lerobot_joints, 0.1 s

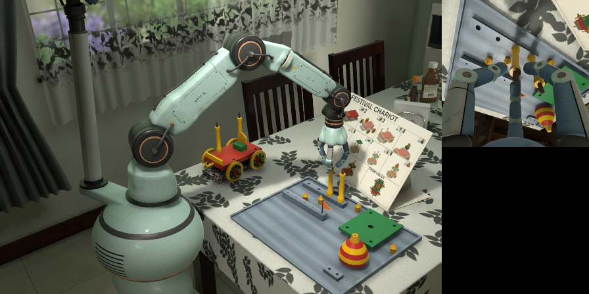R joints 38 42 81 6 52 67, 448 -366 150, -1 0 -100, -32 -95 0, 28, tips 0 -22 146, 19 11 146, -19 11 147. Torso joints 286. Base. Camera -853 -871 961, 71 53 -47, 57 -82 -6
{"j1.pos": 38.4, "j2.pos": 42.1, "j3.pos": 80.6, "j4.pos": 5.6, "j5.pos": 52.1, "j6.pos": 67.1, "grip.pos": 20, "thumb_x.pos": 0.0, "thumb_y.pos": -22.1, "thumb_z.pos": 146.4, "index_x.pos": 19.2, "index_y.pos": 11.2, "index_z.pos": 146.5, "middle_x.pos": -19.1, "middle_y.pos": 10.9, "middle_z.pos": 146.6, "t1.pos": 286.3, "forward.pos": 0.0, "left.pos": 0.0, "turn_left.pos": 0.0}

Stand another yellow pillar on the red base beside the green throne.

{"j1.pos": 38.2, "j2.pos": 44.0, "j3.pos": 81.2, "j4.pos": 5.8, "j5.pos": 49.5, "j6.pos": 66.9, "grip.pos": 20, "thumb_x.pos": 0.0, "thumb_y.pos": -21.9, "thumb_z.pos": 146.3, "index_x.pos": 19.2, "index_y.pos": 11.2, "index_z.pos": 146.4, "middle_x.pos": -19.2, "middle_y.pos": 10.9, "middle_z.pos": 146.6, "t1.pos": 286.3, "forward.pos": 0.0, "left.pos": 0.0, "turn_left.pos": 0.0}
